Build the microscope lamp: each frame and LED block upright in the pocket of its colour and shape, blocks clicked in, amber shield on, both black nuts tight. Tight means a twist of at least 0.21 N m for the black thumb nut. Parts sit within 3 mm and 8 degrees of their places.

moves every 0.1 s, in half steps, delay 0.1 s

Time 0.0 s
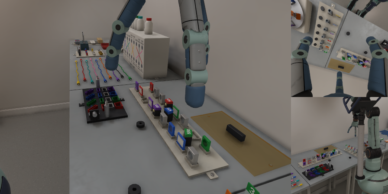C526 R506520311500600500479500598142t500418647i571541647m429541647e421441315

hold
B505502505
B517507517
B531513532
B540516540
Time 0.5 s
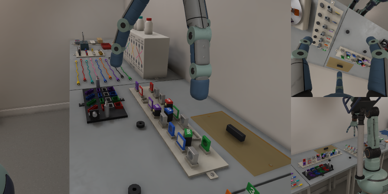C526 R509519317501600501476500597142t500418647i571541647m429541647e423441317

B539516539
B529512529
B514506514
hold
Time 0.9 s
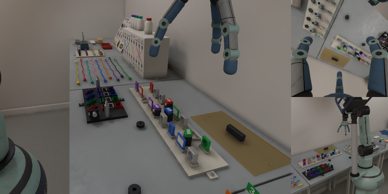C526 R523520339500600500466500594142t500418647i571541647m429541647e437441329

hold
hold
hold
hold
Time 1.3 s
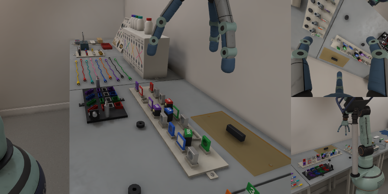C526 R522519338500600500466500594142t500418647i571541647m429541647e437441330

hold
hold
R504518505500504500500t500511500i491495500m509495500
R510538507500510500500t500512500i490494500m510494500
